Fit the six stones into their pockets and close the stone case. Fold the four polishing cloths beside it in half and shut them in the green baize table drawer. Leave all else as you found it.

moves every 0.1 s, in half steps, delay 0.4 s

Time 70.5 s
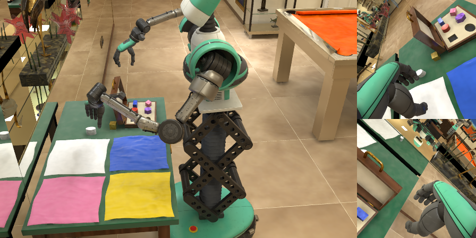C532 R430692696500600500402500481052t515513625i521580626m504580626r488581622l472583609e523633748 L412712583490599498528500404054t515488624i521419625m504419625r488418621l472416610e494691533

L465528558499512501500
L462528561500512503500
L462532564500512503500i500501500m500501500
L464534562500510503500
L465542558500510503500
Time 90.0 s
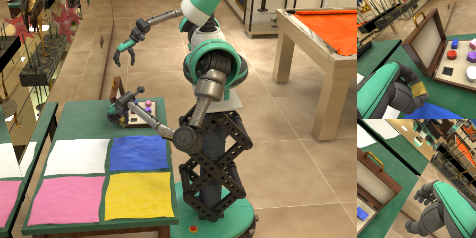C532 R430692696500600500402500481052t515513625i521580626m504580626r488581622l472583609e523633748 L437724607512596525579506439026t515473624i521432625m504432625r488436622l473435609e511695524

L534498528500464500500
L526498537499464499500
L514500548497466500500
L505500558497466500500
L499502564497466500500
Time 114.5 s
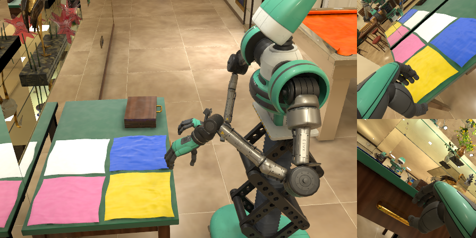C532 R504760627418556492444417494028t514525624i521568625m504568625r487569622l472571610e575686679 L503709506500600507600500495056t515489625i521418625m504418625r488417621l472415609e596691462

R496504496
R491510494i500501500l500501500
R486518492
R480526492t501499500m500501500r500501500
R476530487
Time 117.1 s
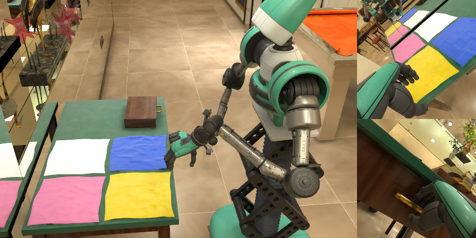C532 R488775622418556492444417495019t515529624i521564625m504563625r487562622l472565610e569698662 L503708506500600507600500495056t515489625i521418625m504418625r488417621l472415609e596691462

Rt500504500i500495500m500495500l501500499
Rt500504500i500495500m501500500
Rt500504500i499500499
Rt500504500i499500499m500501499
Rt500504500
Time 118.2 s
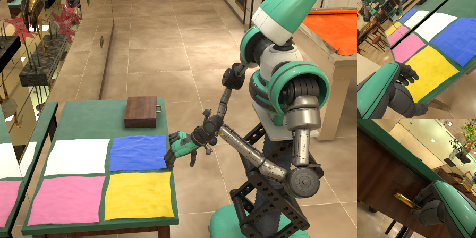C532 R487775622418556492444417494001t515540625i521557625m504556625r487560621l472560609e569698662 L503708506500600507600500495056t515489625i521418625m504418625r488417621l472415609e596691462

R514496500499500501500
R520496500m500494497
R525496500i494483492
R534496500
R542496503
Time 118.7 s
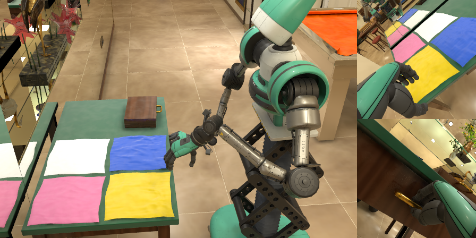C532 R487776623418556492444417494000t517544623i525554625m505552624r488558621l473560609e569698662 L503709506500600507600500495056t515489625i521418625m504418625r488417621l472415609e596691462

R550494504
R555494507
R561494507497500497500
R567492507499500493500
R571492508500500492500
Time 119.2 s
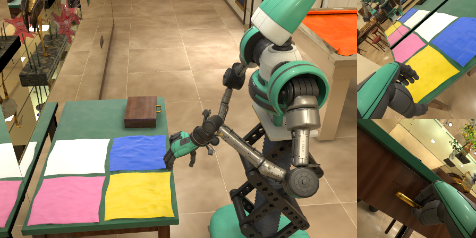C532 R491776623418556492444417494000t515545622i520555625m504553624r488559621l472561609e570698663 L503709506500600507600500495056t515489625i521418625m504418625r488417621l472415609e596691462

R574492508499500490500
R574492508499500490500t504527485
R575492510499500490500e517478528
R576492508499500490500
R576492508499500490500
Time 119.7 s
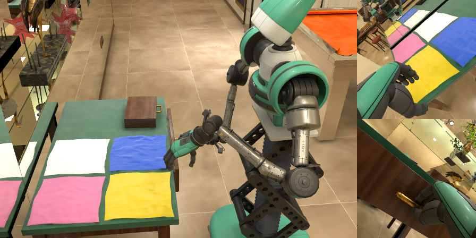C532 R504776624420560493441420493000t515544622i519555625m504553624r488559621l472561609e575696668 L503709506500600507600500495056t515489625i521418625m504418625r488417621l472415609e596691462

R574492508499500490500
R574492508499500490500
R568492508499500490500
R564492507499500490500
R554492505499502493500
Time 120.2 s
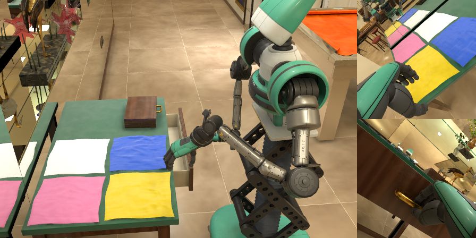C532 R522776626427568493433426492000t515544622i519555625m504553624r488559621l472560609e581691675 L503709506500600507600500495056t515489625i521418625m504418625r488417621l472415609e596691462

R545492505499502496500
R534492505499500496500t504526486
hold
hold
hold
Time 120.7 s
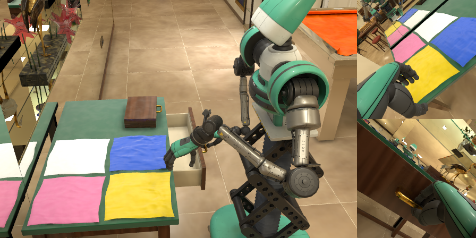C532 R534776627432573494427432492000t515544622i519555625m504552624r488559621l472560609e584688678 L503709506500600507600500495056t515489625i521418625m504418625r488417621l472415609e596691462

hold
R517492503
R521490504
R524490504497502500500
R524490504
R524488504t504529483m501493496r500498499l500498500
R524488504499500499500
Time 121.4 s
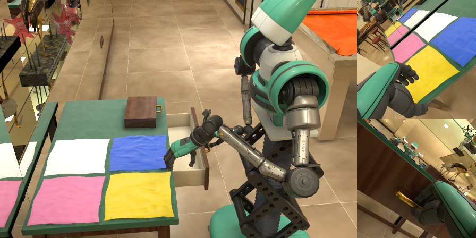C532 R537776627433574494426433492000t515544623i519555625m504552624r488559621l472560609e585688679 L503709506500600507600500495056t515489625i521418625m504418625r488417621l472415609e596691462

R524488504
R524486504496502499500
R527486504
R525486506
R524486504500500500500
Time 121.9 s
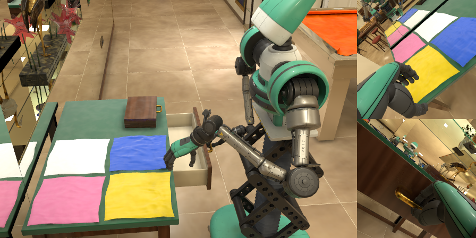C532 R540776627434575494426434492000t516544623i519555625m505552624r488559621l472560609e586687679 L503709506500600507600500495056t515489625i521418625m504418625r488417621l472415609e596691462

R524486504
R524486504499500499500
R527486504
R527486504
R527488504
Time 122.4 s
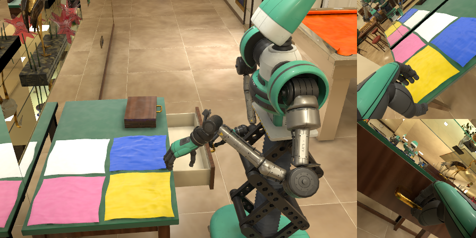C532 R543776628435576493425435493000t516543623i519554625m505552624r488559621l472560609e587687679 L503709506500600507600500495056t515489625i521418625m504418625r488417621l472415609e596691462

R524486504499502499500
R524486504
R524486504
R524486504
R524486504499500499500
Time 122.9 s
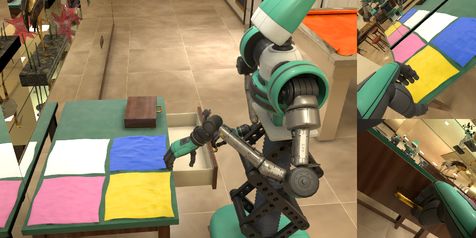C532 R546776628436576493424435493000t516543623i519554625m505552624r488559621l472560609e588686680 L503709506500600507600500495056t515489625i521418625m504418625r488417621l472415609e596691462

R525486506
R527486504
R527486504
R524486504
R524486504499500499500
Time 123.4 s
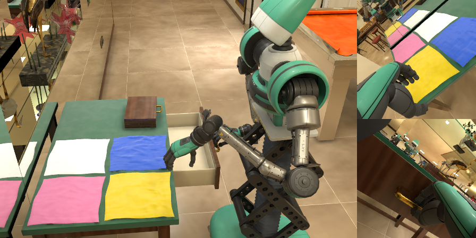C532 R549776628437577494423437493000t516543623i519554625m505552624r488559621l472560609e589686680 L503709506500600507600500495056t515489625i521418625m504418625r488417621l472415609e596691462

R524486504
R524486504499502499500
R524486504499502499500
R524486504
R521486504
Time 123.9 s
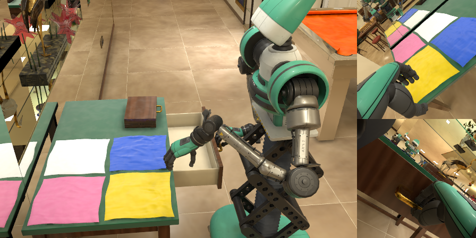C532 R552776629437578494423437492000t516543623i519554625m505552624r488559621l472560609e590686680 L503709506500600507600500495056t515489625i521418625m504418625r488417621l472415609e596691462

hold
hold
hold
R503498500500500500500
hold
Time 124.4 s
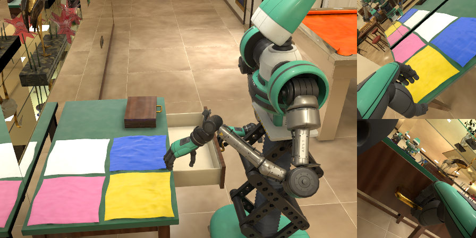C532 R555776629439579494422438493000t516543623i519554625m505552624r488559621l472560609e591686681 L503709506500600507600500495056t515489625i521418625m504418625r488417621l472415609e596691462

hold
Rt504528485l501495499
R500500500500500500500
hold
hold
Rt504526484r500499500
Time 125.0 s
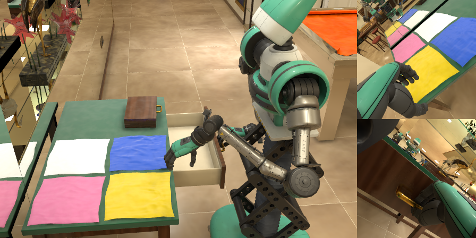C532 R555777629439579494422438492000t516545622i519554624m505551624r488558620l472561610e591686680 L503708506500600507600500495056t515489625i521418625m504418625r488417621l472415609e596691462

R500500500500500500500i501484492
hold
Rt503524485i499485493m499494497r500498500
Rt502523486
Rm500496498l501495499
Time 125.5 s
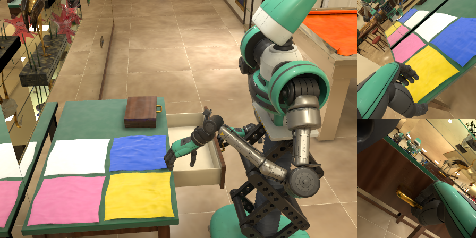C532 R555777629439579495422438491000t516546622i519554624m505551623r488557620l472561610e591686680 L503708506500600507600500495056t515489625i521418625m504418625r488417621l472415609e596691462

Rt502522487r500498500
Rt501509494i497495497m500498499r500499500l501498499
Rt499497499i501503501m499500500r500501500l500501500
Rt499497499i502504501m500501500r500502500
Rt499497500i502504501m500502500r500503500l500502500
Rt500497500i501503500m500503500r500503500l500502500
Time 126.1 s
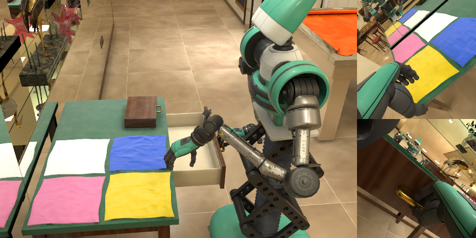C532 R554777629439579495422439491000t516546620i525552624m504549622r488555620l473561610e590686680 L503708506500600507600500495056t515489625i521418625m504418625r488417621l472415609e596691462

Rt500496501i500503500m500505500r500504500l500503500
Rt499488503i499509501m500510501r500510501l500507500
Rt499487503i498509501m500513501
Rt499489503i496507501m500512502r500505501l500503499
Rm500506501
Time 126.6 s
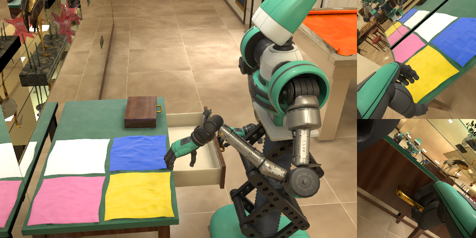C532 R555777629439579495422438491000t516541620i527558624m504553623r488559620l473564610e591686680 L503708506500600507600500495056t515489625i521418625m504418625r488417621l472415609e596691462

Ri497501500m500502501
hold
R510486501497502500500 L497500503
R523468503494502500500 L493502507
R531448505 L486504514500498500500
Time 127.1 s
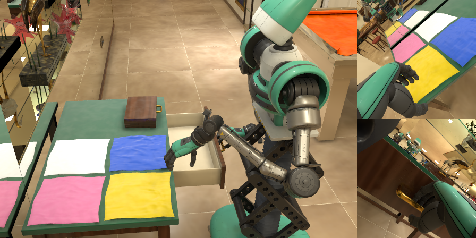C532 R555777629439579495422438491025t514527624i523567626m504566625r488567622l473569609e591686680 L503708506500600507600500495056t515489625i521418625m504418625r488417621l472415609e596691462

R530436507t500499500i500501500m500501500r500502500l499501500 L477506523t500499500i500501500r500501500
R520426508t500496500i500504500m500505500r500505500l499504500 L472508528499498501500l500501500
R506416508t500499500i500501500m500501500r500501500l500501500 L469508531500498503500
R487416507t501496500i499503500m500504500r500503500l500504500 L468510533500496503500t500497500i500502500m500501500r500501500
R470422504501498499500t501499500i499501500m500501500r500501500l500501500 L465510536t500499500i500501500
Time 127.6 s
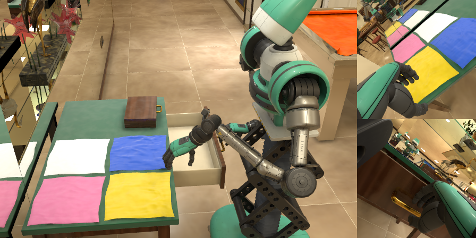C532 R559770630439579493421438493025t515527624i521567626m504567625r488567622l473569609e591683683 L501709508500600507600500496056t515489625i521418625m504418625r488417621l472415609e594692463

R446436503501498496500t500497500i500503500m500503500r500503500l500503500 L466512537t500497500i500502500r500501500l500501500
R426454500501500493500t500499500i500501500m500501500r500501500l500501500 L466510534501498501500t500500499i500501500
R414466496500500492500t500498500i500502500m500502500r500502500l500502500 L468510533501496501500t500497500i500502500m500501500r500501500
R411472491501498490500i500501500r500501500 L469508531500496503500t499500500i500501500
R411476488501498487500t500498500i500502500r500502500l500502500 L470510533t500500501m500502500r500501500l500501500
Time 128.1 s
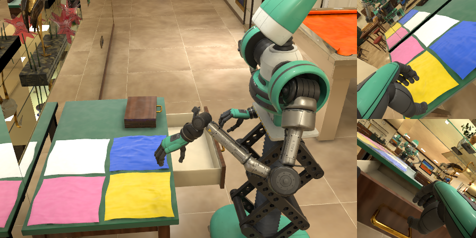C532 R556748631441580494420440492033t515523624i521571626m504571625r488571622l472573609e588664693 L492712518499600507600501498053t515487625i521420625m504419625r488418621l472416609e583696471

R412478483500498486500i500501500r500501500l500501500 L469510531499498501500m500501500
R412480481499496484500m500501500r500501500 L469512531m500501500r500502500l500501500
R411480479500496483500l500501500 L469514531500498500500t500499499r500501500
R411480476500496483500t500499500i500501500r500501500 L469516531501498501500m500501500r500501500l500501500
R412478475501496484500 L470516530
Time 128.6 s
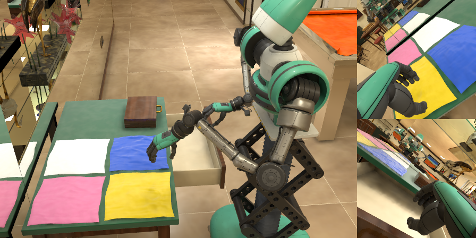C532 R533741629449586494414449491038t515521624i521573626m504573625r488574622l473576609e583654695 L484715526498600507600502500050t515486625i521421625m504420625r488419621l472418609e575698479

R415476472503498483500m500501500 L470516530t500497500i500502500r500501500
R416476468501498482500 L470518530t500500501i500501500
R416476465501498482500t500499501 L470518530t500497500i500501500m500501500r500501500l500501500
R418476466501500482500r500501500l500501500e457534480 L470518530t500500501
R418476466501500482500t500499500i500501500e450534476 L470516530t500500499m500502500r500501500
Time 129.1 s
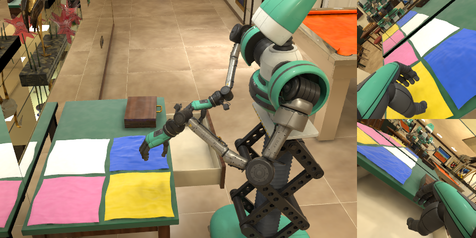C532 R511737622463593493408463488040t515520624i521574626m504574625r487575622l473577609e578654695 L476719534498600507600502501048t515484624i521422625m504421625r488421621l472419609e569699486

R416480468500498483500i500500499e446534472 L470516530t500501500m500501500
R415486467500496483500i500501500m501501500e443536466 L470516530i500501500r500501500l500501500
R415490467500496483500e439534459 L470518530
R415492467499496484500t500499500m500501500r500501500l500501500e436530454 L470520527t500497500i500501500m500501500
R415494467499498484500e435524449 L476526524t500499500e480490517
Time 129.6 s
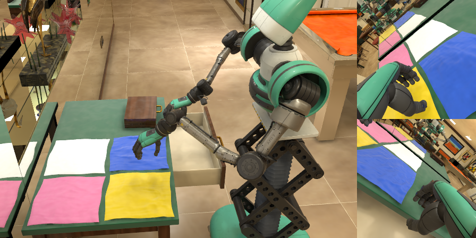C532 R490731614479598493403478486041t515519624i521575625m503575625r487576622l473578609e567662689 L468724542498600507600502501046t515483624i521422625m504423625r488422621l472420609e563698494

R415500469500498486500i500501500m500501500 L480530520e480488503
R415506469500496486500 L483536514e482484496
R432522475 L487538507e489490497
R452532483500500497500 L492532506e494496503
R475536492501500499500 L494524506
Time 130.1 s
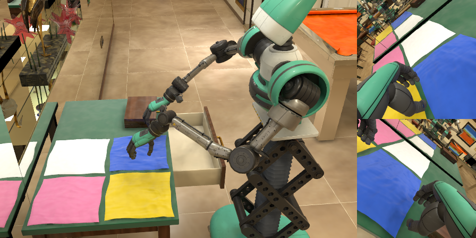C532 R470729606493599492402491484043t515518624i521576626m504576625r487576622l473578609e554669680 L461729548498600507600502501044t515482624i521423625m504424625r488422622l472421609e558697499

R486526497500500500500 L499514504
R493512499 L499506501
hold
L500500500
hold
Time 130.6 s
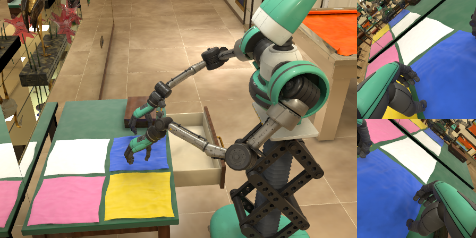C532 R457736601499600492402498482044t515518624i521577626m504577625r487577622l473578609e542673668 L458737550497600507600502502044t515483624i521423625m504424625r488422622l472421609e555695499

hold
hold
R500500500
L500498500
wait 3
R499504501 L501502501
R497508503 L501508501
R494516503 L499516501
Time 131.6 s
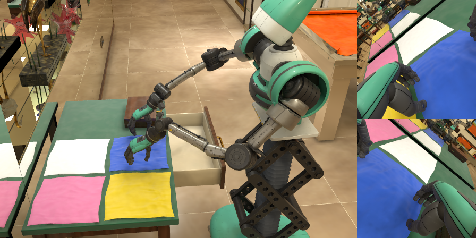C532 R456737601499600492402497482044t515518624i521577626m504577625r487577622l473578609e542674667 L458738550497600507600503502044t515483624i521423625m504424625r488422622l472421609e555695500

R492522503 L497520500
R493522501501500499500 L497520503
R494518503 L499516501
R496512501 L499510501
R497508503 L500506500
L500504500
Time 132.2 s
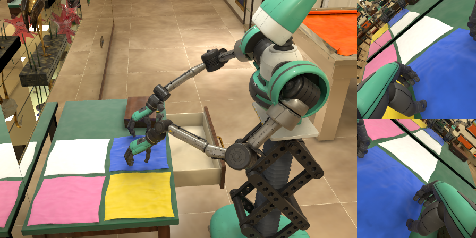C532 R455740601499600492402497482044t515518624i521577626m504577625r487577622l473578609e542675665 L458741550497600507600503502044t515483624i521423625m504424625r488422622l472421609e556695501

R500500500
hold
hold
R500500500
R500502500 L500500500
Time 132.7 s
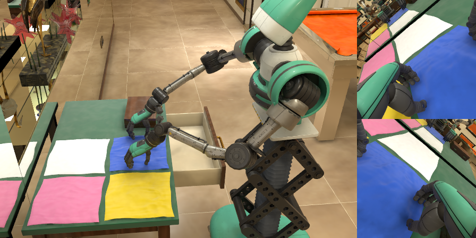C532 R454743602499600493402498482044t515518624i521577626m504577625r487577622l473578609e541676664 L458744551497600507600503502044t515483624i521423625m504424625r488422622l472421609e556695501

R500506500 L500504500
R501506499 L500506500
R501506499 L501506501
R500506500 L501506501
R500508500 L500506500
R500508500 L500506500
Rt500502500i500498500m500498500r500498500l500499500 L500508500t500498500i500502500m500502500r500503500l500502500
